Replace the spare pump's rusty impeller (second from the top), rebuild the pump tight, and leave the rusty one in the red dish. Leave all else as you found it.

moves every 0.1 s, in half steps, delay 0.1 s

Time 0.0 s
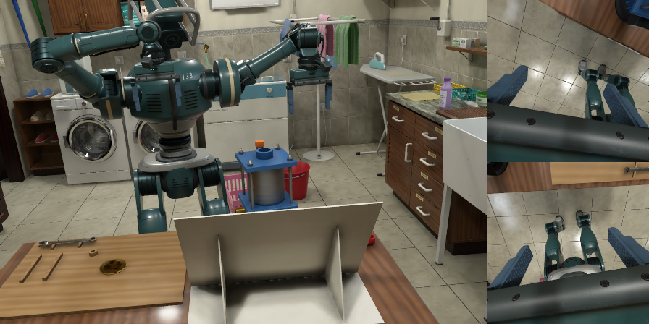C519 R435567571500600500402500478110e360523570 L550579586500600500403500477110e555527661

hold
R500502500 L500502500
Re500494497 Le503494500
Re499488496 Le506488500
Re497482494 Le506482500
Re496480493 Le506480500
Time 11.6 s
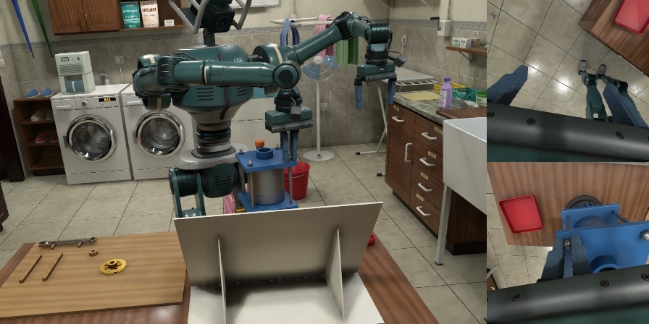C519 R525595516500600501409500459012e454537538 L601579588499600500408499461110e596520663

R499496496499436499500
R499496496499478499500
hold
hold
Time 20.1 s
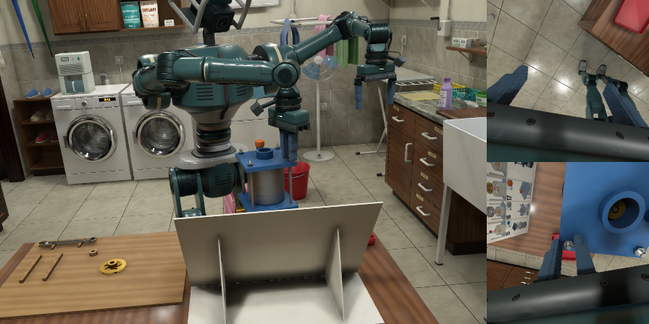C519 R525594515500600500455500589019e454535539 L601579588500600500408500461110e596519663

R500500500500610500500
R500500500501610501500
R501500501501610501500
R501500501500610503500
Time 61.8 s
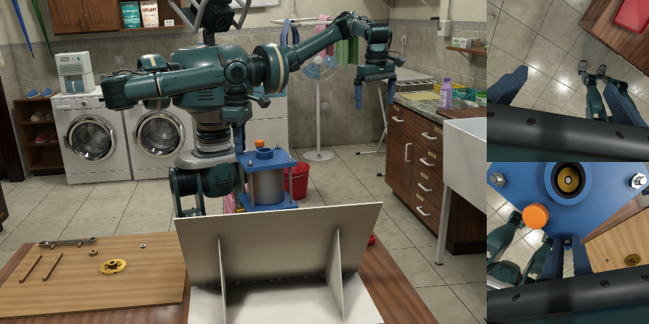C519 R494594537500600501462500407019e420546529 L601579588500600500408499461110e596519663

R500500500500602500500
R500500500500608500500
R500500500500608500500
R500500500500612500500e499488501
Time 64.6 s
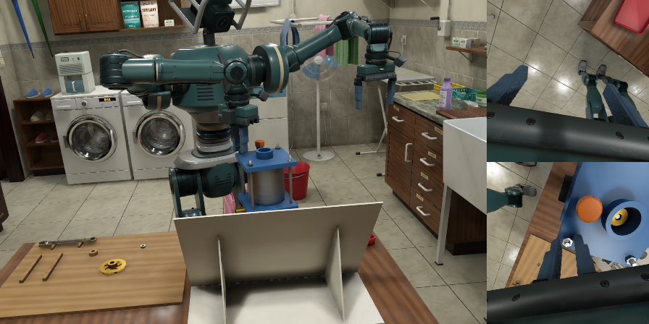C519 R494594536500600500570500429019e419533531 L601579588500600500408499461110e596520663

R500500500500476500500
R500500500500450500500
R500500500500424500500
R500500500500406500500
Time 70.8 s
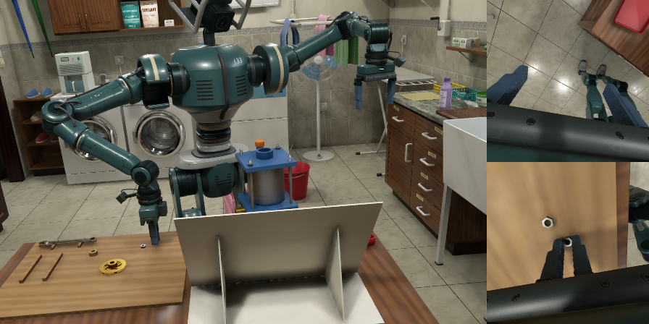C519 R426660537500600500495500600014e365566555 L601579588500600500408499461110e596519663

hold
hold
R500504500500500500510
R501502499499502499508
R501484499499512499500
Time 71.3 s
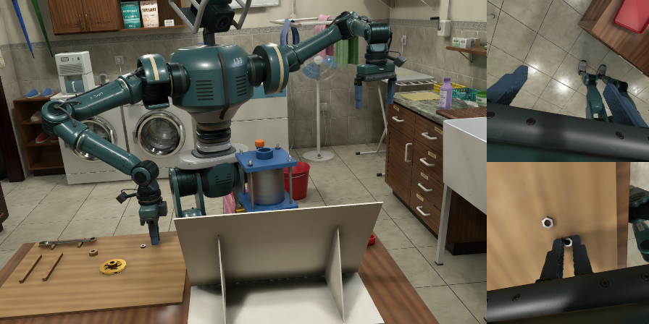C519 R426660537500600500495500600019e365566555 L601579588500600500408499461110e596519663

R504456499500524500500
R516430496500538500500
R530414491500548500500
R537412487501552501500
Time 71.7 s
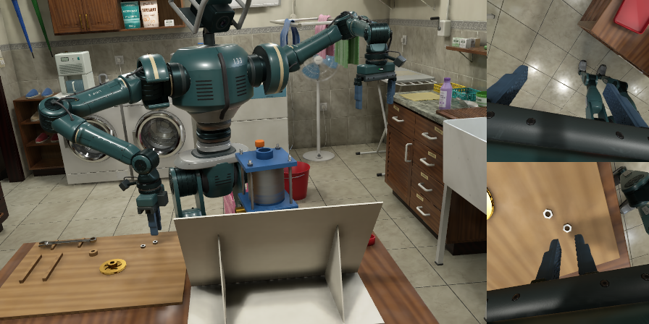C519 R429649536501600500518500598022e363563556 L601579588500600500408499461110e596519663

R544410485501552501500
R546410484500554500500
R544412485500554500500e527480471
R544410485500554500500
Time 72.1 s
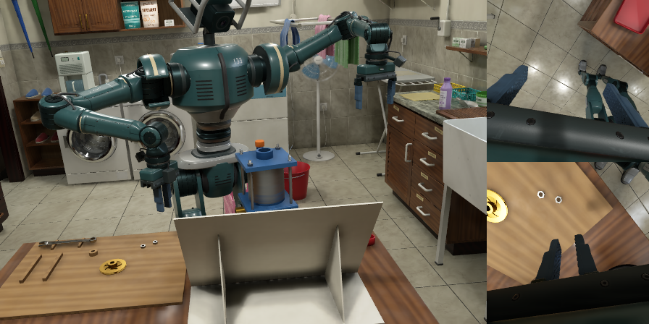C519 R438630532500600499555500584022e366560552 L601579588500600500408500461110e596519663

R546410484500554500500
R546410484501554499500
R544412485501552499500
R546412484500552500500
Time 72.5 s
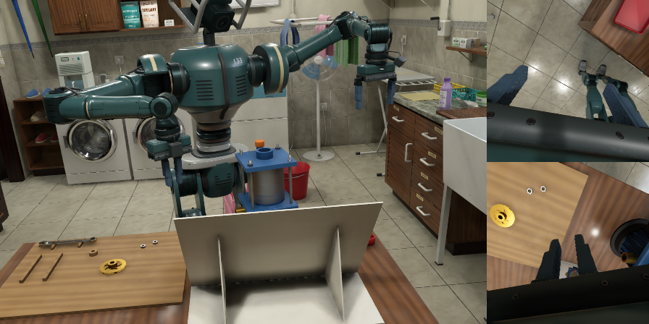C519 R448610529501600500583500555022e373556546 L601579588500600500408500461110e596519663

R548410484501554501500e552464467
R553414483500556500500e557462467
R558422480500558500500e564460469
R571438476500562500500
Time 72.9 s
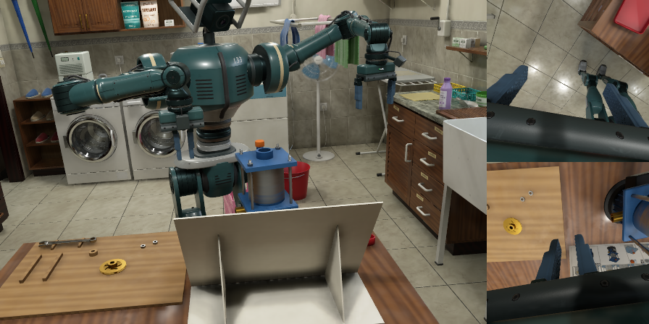C519 R459591525500600499599500517022e384548538 L601579588500600500408500461110e596519663

R583454470500562500500
R590474469501560499500
R594492468501558499500
R595502466500556500500
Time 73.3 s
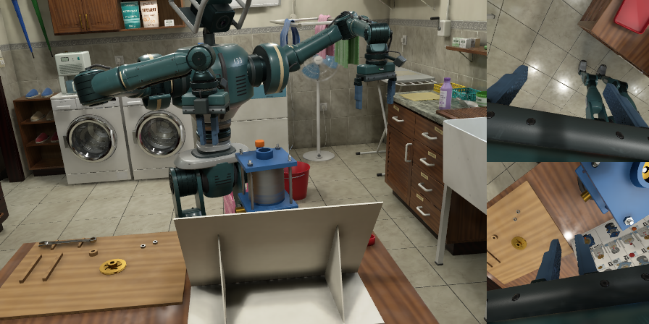C519 R477582518500600500596500471022e402542532 L601579588500600500408500461110e596519663

R594508465500552500500
R580508470499544499500
R564508477499538499500
R538512485499530499500
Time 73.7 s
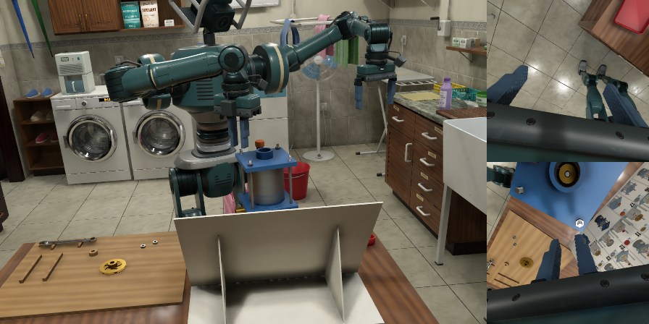C519 R496583512499600500579501439022e423541530 L601579588500600500408500461110e596519663

R519518493499524499500
R506526497500516500500
R501530499500510500500
R500522500
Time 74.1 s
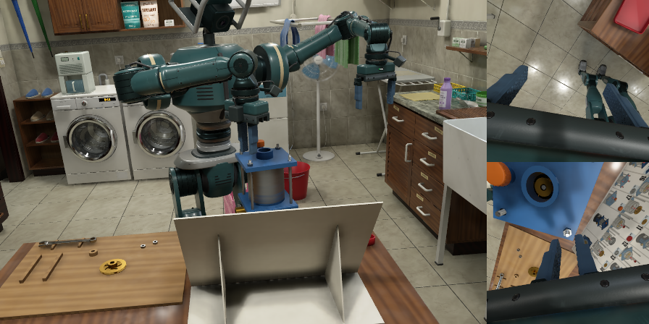C519 R499588510499600500568501427022e428542530 L601579588500600500408500461110e596519663

hold
hold
hold
R500510500500500500497
R500522500
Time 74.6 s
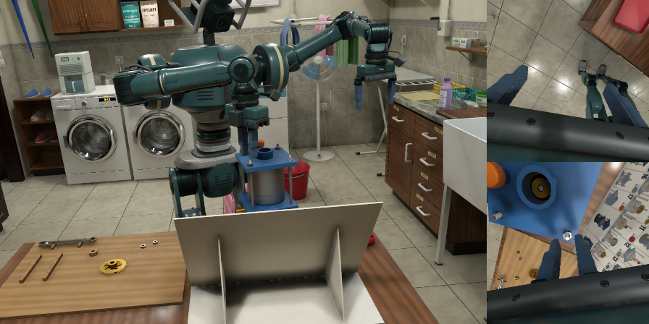C519 R499589510500600500567500426022e428543530 L601579588500600500408499461110e596519663

R499526501
R499524501
R500514500
hold
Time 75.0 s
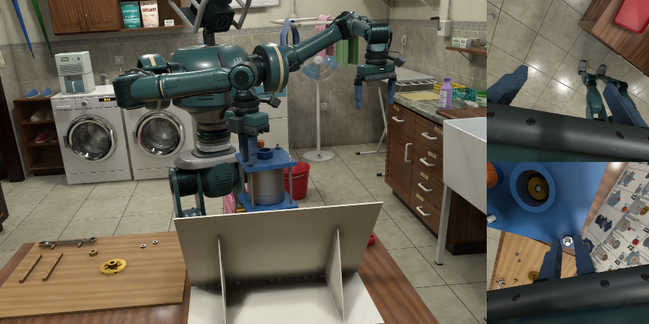C519 R499594510500600500567500426019e427546530 L601579588500600500408499461110e596519663

R500500500
hold
R500500500500500500481
hold
hold
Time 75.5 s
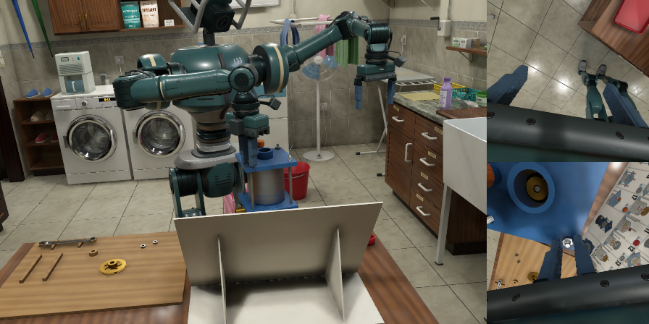C519 R499595510500600500567500426014e427546530 L601579588500600500408499461110e596519663

hold
R500500500500496500500
R500500500500476500500
R500500500499450499500
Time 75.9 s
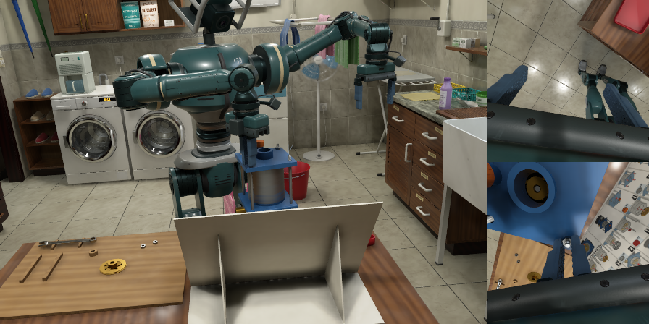C519 R499595510500600500568500427012e427546530 L601579588500600500408499461110e596519663

R500500500499422499500
R500500500500404500500
R499500501500398500500
R499500501499394499500
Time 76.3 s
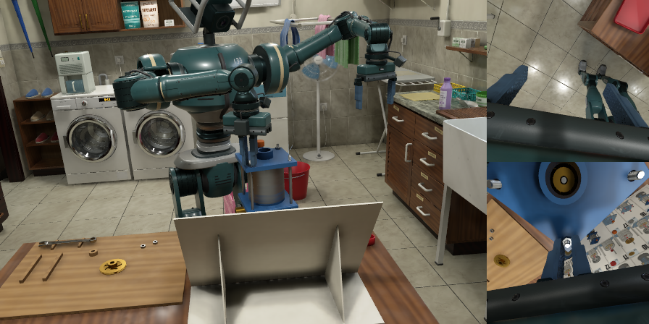C519 R499595510500600500596500471012e427546530 L601579588500600500408499461110e596519663

R497500500499394499500
R496500501500396500500
R496500501500394500500
R496500501500396500500
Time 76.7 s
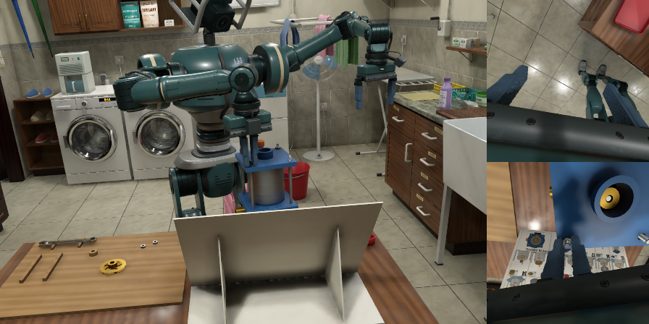C519 R500595510501600500588500548012e427547529 L601579588499600500408499461110e596519663

R494500500500396500500
R494500500499394501500
R493500498499396501500
R493500498499396501500
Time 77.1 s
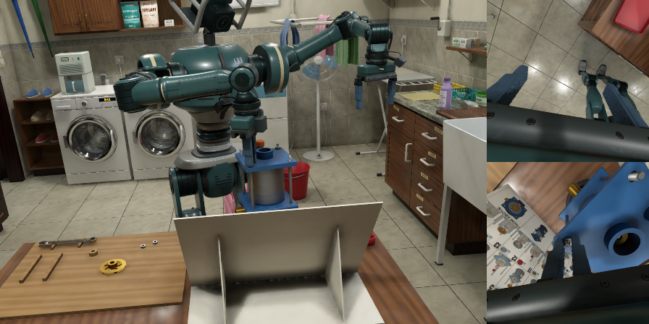C519 R500595511501600500528500596012e427548529 L601579588499600500408499461110e596519663

R492500497499396501500
R492500497499396501500
R493500496499396501500
R493500496499396501500
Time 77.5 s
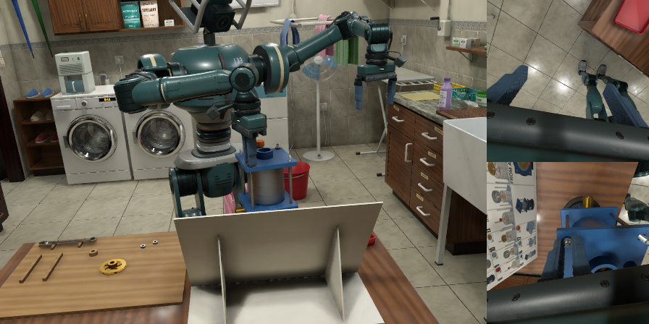C519 R500595511501600501452500588012e428548529 L601579588499600500408499461110e596519663

R493500496497396500500
R494500494497396500500
R494500494497396500500
R496500493499396499500
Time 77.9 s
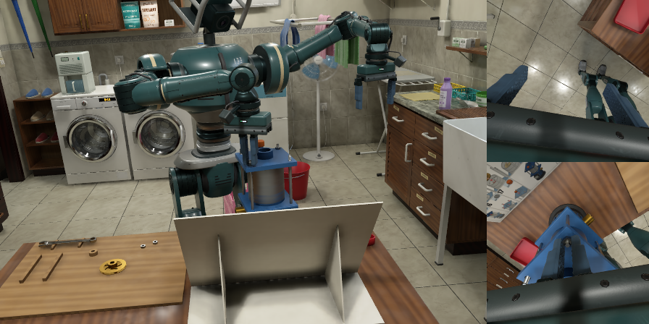C519 R500595511500600501404500527012e428548529 L601579588499600500408499461110e596519663

R496500493500396500500
R496500493497396500500
R496500493497396500500
R499500493497404500500
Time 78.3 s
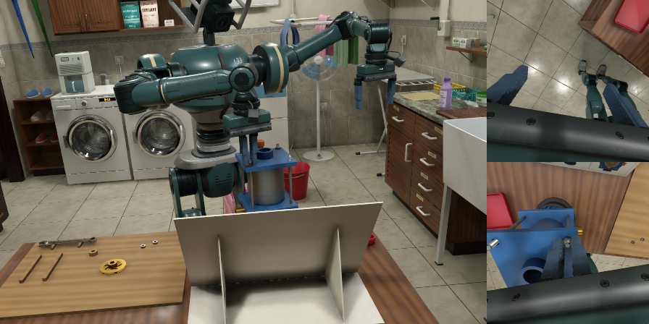C519 R499595511500600501413500451012e427549529 L601579588500600500408499461110e596519663

R499500493497440500500
R500500494499478499500
hold
hold
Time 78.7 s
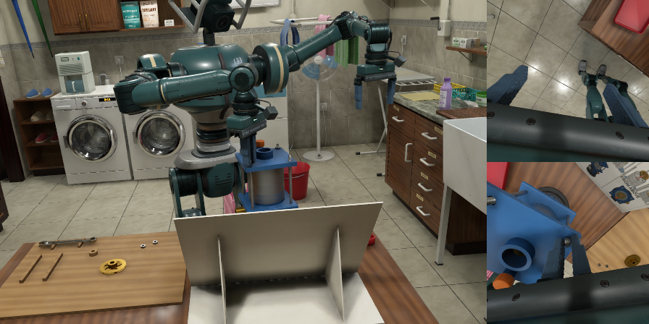C519 R499595511499600501444500417012e428549529 L601579588500600500408499461110e596519663

R500500500500500500500
hold
hold
hold
R500500497499526499510
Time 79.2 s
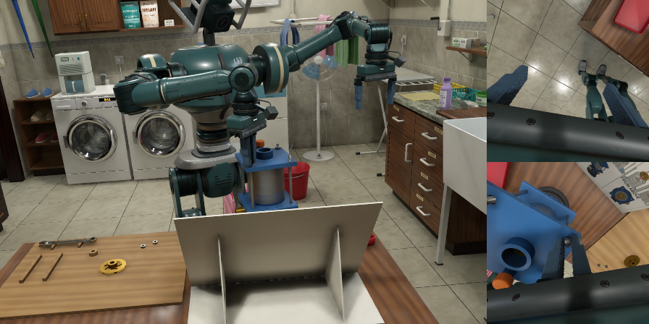C519 R499595511500600501445500417012e428549529 L601579588500600500408499461110e596519663

R500500494499554499507
R499500496500580500500
R500500500501600501500
R500500500501610501500
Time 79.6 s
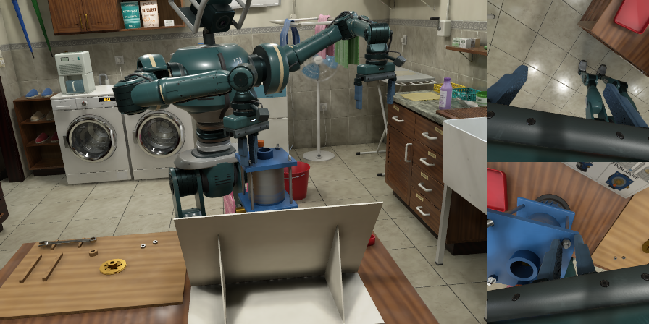C519 R499595510500600500419500442019e427549529 L601579588500600500408499461110e596519663

R499500499500610500500
R500500500500610500500
R500500500501612501500
R500500500501610501500
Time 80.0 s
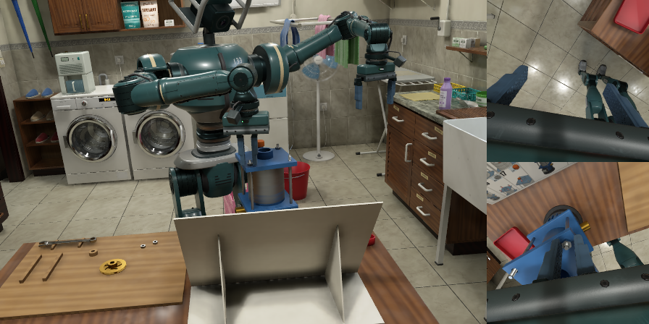C519 R499595510500600500402500521019e427549529 L601579588500600500408500461110e596519663

R500500500500612500500
R500500500500610500500
R500500500500612500500
R500500500500610500500
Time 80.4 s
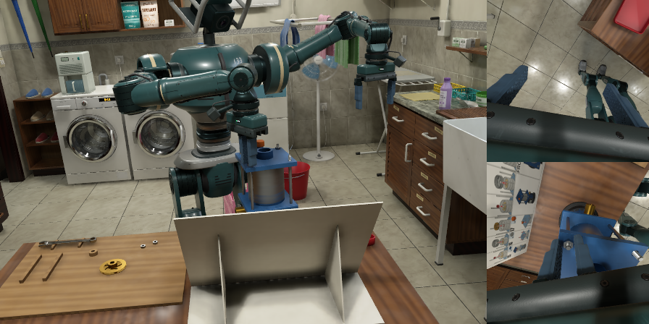C519 R499595510500600500450500587019e427549529 L601579588500600500408499461110e596519663

R500500500500610500500
R500500500501610501500
R500500500501614501500
R501500499500612500500
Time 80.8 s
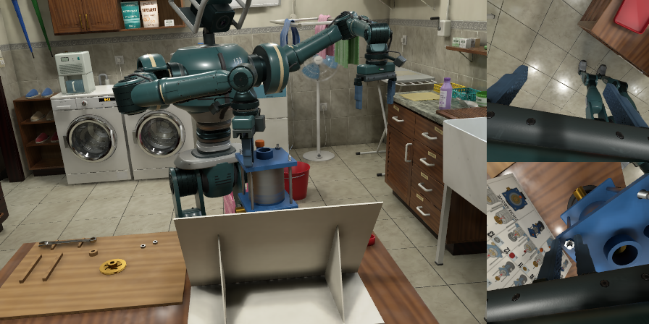C519 R499595510500600500530500595019e427549529 L601579588500600500408500461110e596519663

R501500499500612500500
R500500500500610500500
R500500500500610500500
R500500500500612500500
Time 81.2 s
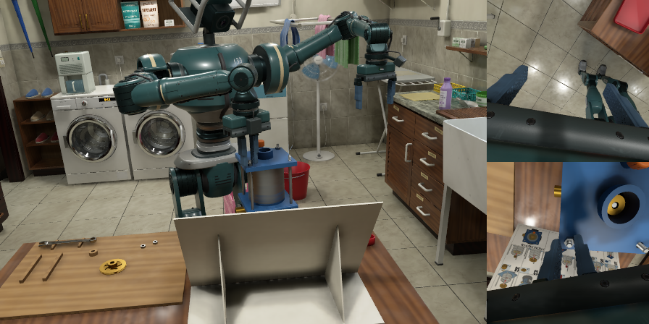C519 R499595510500600500591500541019e427549529 L601579588500600500408499461110e596519663

R500500500501610501500
R500500500501610501500
R500500500500612500500
R500500500500612500500
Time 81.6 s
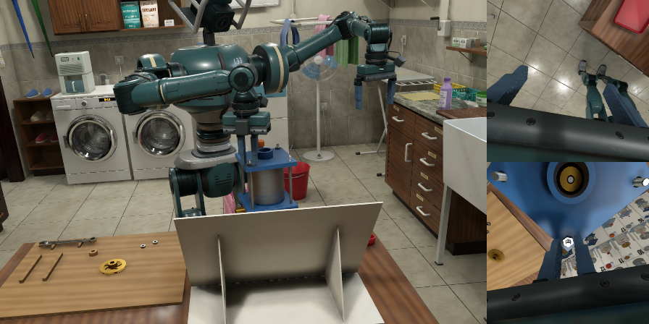C519 R499595510500600500592500460019e427549529 L601579588500600500408499461110e596519663

R500500500500604500500e500494500
R500500500501566501500
hold
R500500500500504500500
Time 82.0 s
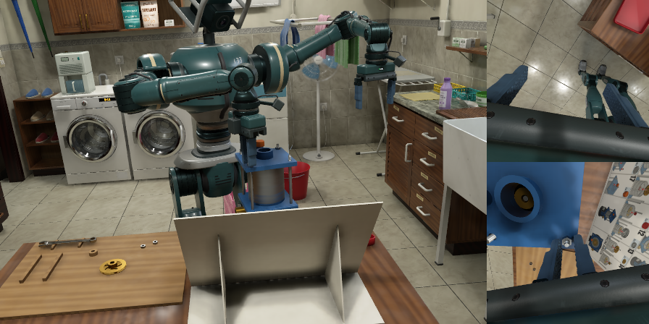C519 R499594510500600500545500411019e427548529 L601579588500600500408500461110e596519663

hold
hold
R500500500500474500481
R500500500500448500500
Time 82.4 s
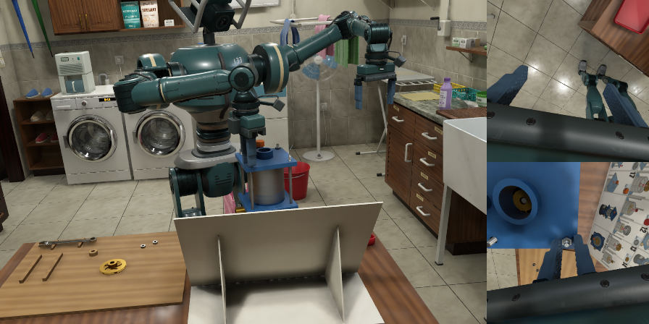C519 R499595510500600500543500410019e427548529 L601579588500600500408500461110e596519663

R500500500500424500500
R500500500500406500500
R500500500499398499500
R500500500499398499500
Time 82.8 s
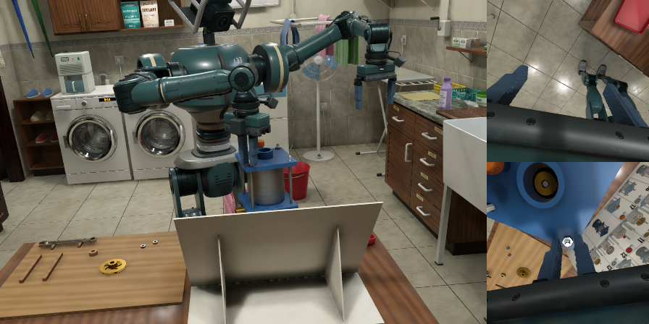C519 R499594510500600500583500444016e427548529 L601579588500600500408499461110e596519663

R499500501500398500500
R499500501500398500500
R497500503500396500500
R496500501500398500500
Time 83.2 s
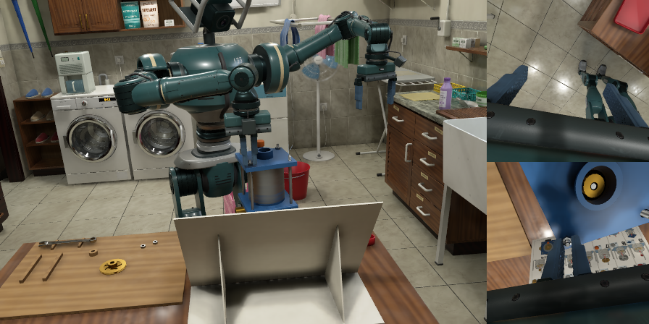C519 R500594510500600500598500518012e427548529 L601579588499600500408499461110e596519663

R496500501500398500500
R493500501499398501500
R493500501499398501500
R492500500500396503500
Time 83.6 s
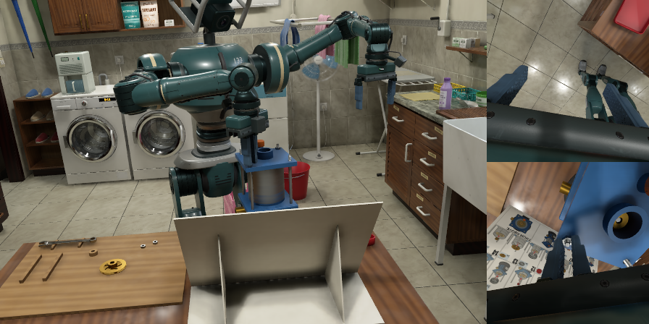C519 R500594510501600500558500581012e427549529 L601579588499600500408499461110e596519663

R493500498500398503500
R492500497499398501500
R492500497499398501500
R492500497499398501500
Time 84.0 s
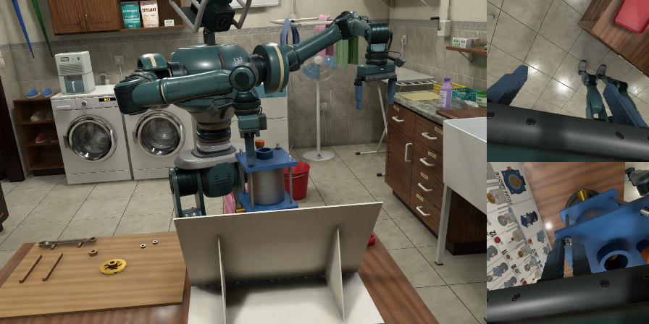C519 R500594511501600500484500599012e428549529 L601579588499600500408499461110e596519663

R492500494499398501500
R492500494499398501500
R493500493497398500500
R493500493497398500500
